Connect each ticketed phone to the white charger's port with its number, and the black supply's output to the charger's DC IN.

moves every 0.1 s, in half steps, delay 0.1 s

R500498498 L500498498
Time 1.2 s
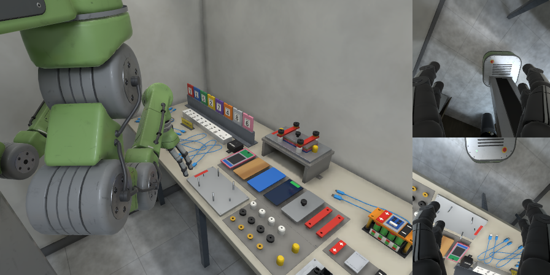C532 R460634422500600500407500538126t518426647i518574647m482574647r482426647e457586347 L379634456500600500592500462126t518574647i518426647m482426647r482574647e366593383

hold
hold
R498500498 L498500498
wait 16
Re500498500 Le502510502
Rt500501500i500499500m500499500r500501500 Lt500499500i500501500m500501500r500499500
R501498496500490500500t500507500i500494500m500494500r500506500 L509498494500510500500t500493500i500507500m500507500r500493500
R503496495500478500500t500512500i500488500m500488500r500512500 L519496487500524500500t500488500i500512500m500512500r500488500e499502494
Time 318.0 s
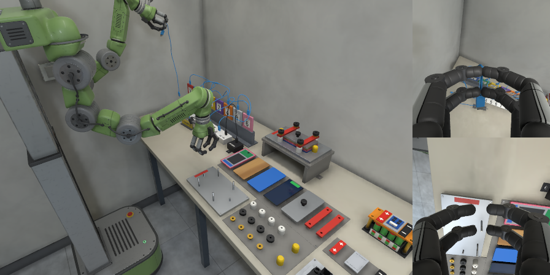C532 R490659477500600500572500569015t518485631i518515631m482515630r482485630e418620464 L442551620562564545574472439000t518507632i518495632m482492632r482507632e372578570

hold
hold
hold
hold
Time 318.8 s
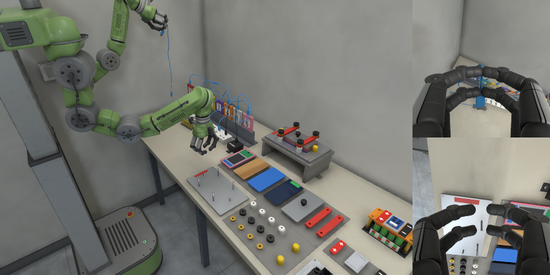C532 R490659477500600500572500569015t518485631i518515631m482515630r482485630e418620464 L442551620562564545574472439000t518507632i518495632m482492632r482507632e372578570

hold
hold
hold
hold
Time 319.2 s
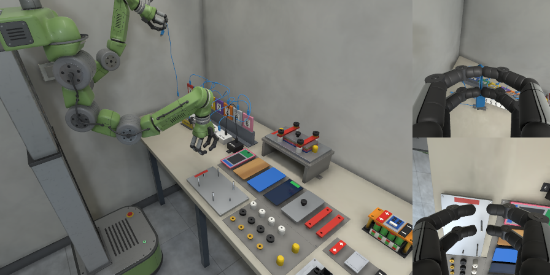C532 R490659477500600500572500569015t518485631i518515631m482515630r482485630e418620464 L442551620562564545574472439000t518507632i518495632m482492632r482507632e372578570

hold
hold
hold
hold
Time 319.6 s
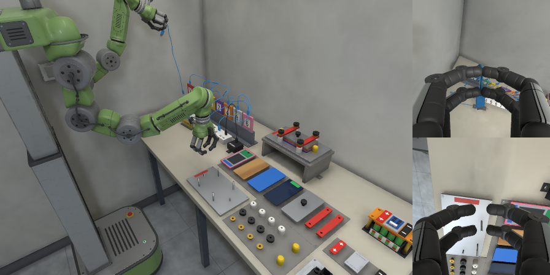C532 R490659477500600500572500569015t518485631i518515631m482515630r482485630e418620464 L442551620562564545574472439000t518507632i518495632m482492632r482507632e372578570

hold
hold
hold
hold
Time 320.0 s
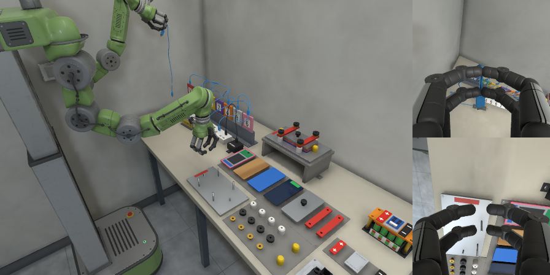C532 R490659477500600500572500569015t518485631i518515631m482515630r482485630e418620464 L442551620562564545574472439000t518507632i518495632m482492632r482507632e372578570

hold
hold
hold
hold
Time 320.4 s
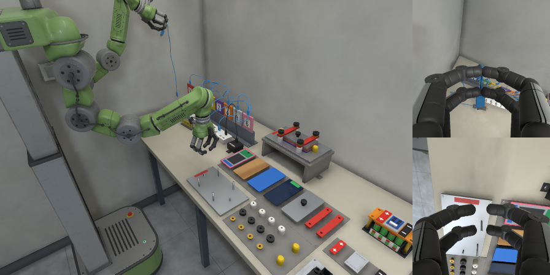C532 R490659477500600500572500569015t518485631i518515631m482515630r482485630e418620464 L442551620562564545574472439000t518507632i518495632m482492632r482507632e372578570

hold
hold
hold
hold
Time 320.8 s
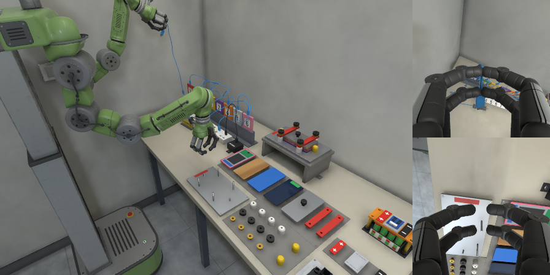C532 R490659477500600500572500569015t518485631i518515631m482515630r482485630e418620464 L442551620562564545574472439000t518507632i518495632m482492632r482507632e372578570

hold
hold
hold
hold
